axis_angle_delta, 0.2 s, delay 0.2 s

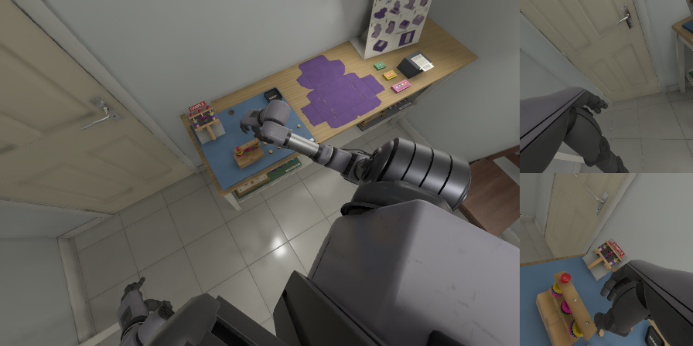R 434 -384 1003, 0 -1 -100, 100 -5 0, 29, tips 15 25 124, 22 69 125, 5 69 125, -11 40 66, -27 38 59. L 390 290 1015, 0 0 -100, -100 0 0, 96, tips 15 12 123, 26 -105 124, 5 -106 125, -16 -106 122, -40 -102 103. Base. Camera 187 -45 1710, 16 -27 -95, -86 -51 0

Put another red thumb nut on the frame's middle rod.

right position: -5.1 -7.0 -4.9; rotation: 0.02 0.00 1.00 22.1; gripper: 2.9; thumb: 0.0 0.1 0.0; index: 0.0 0.0 0.0; middle: 0.0 0.1 0.0; ring: 0.0 0.0 -0.1; little: 0.0 0.0 0.0
left position: 0.0 0.0 0.0; rotation: 0.94 -0.12 0.31 0.2
base: 0.0 0.0 0.0
